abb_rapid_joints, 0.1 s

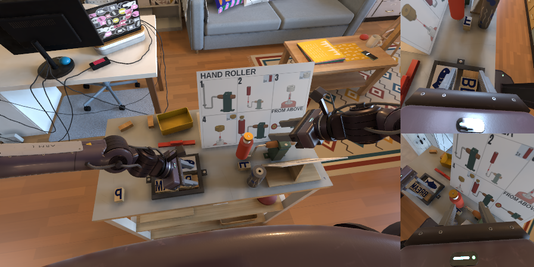R joints 107 106 -119 130 -42 1 -109, 421 -291 215, 51 44 -74, 64 -77 -1, 54. L joints 75 39 -116 108 -22 -5 -119, 382 -19 56, 5 -63 -78, -100 -8 0, 54. Torso joints 844. Base. Head -8 56. Camera 125 -13 693, 55 -8 -83, -14 -99 0
T_ROB_R: MoveAbsJ [106.8,105.8,-119.4,130.2,-42.4,1.4,-108.9], vmax, fine, tool0;
T_ROB_R: g_MoveTo 54.2;
T_ROB_L: MoveAbsJ [74.5,38.9,-116.1,107.7,-22.1,-5.1,-119.0], vmax, fine, tool0;
T_ROB_L: g_MoveTo 53.6;
Set_torso [844.0];
Set_base [0.0,0.0,0.0];
Set_head [-8.0,55.9];

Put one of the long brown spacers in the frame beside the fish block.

T_ROB_R: MoveAbsJ [106.8,105.7,-119.4,130.1,-42.3,1.4,-108.9], vmax, fine, tool0;
T_ROB_L: MoveAbsJ [73.6,42.3,-114.8,109.0,-20.7,-9.4,-114.4], vmax, fine, tool0;
Set_base [-0.1,-0.1,0.0];
